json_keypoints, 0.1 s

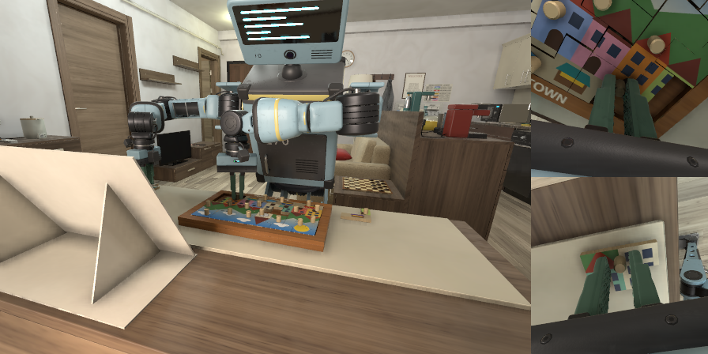R 327 -469 34, 0 -1 -100, -100 -1 0, 21. L 388 -101 47, 0 0 -100, 33 -94 0, 11. Base. Camera 1049 166 296, -93 -26 -26, -27 96 2
{"right": {"points": [326.7, -468.0, 153.5, 347.3, -468.9, 33.6, 306.8, -469.4, 33.5]}, "left": {"points": [387.9, -100.7, 167.0, 393.2, -115.6, 47.1, 382.9, -86.6, 47.0]}, "base": [0.0, 0.0, 0.000]}

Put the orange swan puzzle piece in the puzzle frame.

{"right": {"points": [327.5, -468.8, 153.6, 337.1, -469.1, 33.5, 317.1, -469.4, 33.6]}, "left": {"points": [387.8, -100.7, 166.0, 394.8, -120.3, 46.1, 381.3, -81.9, 45.9]}, "base": [-0.1, -0.1, 0.000]}
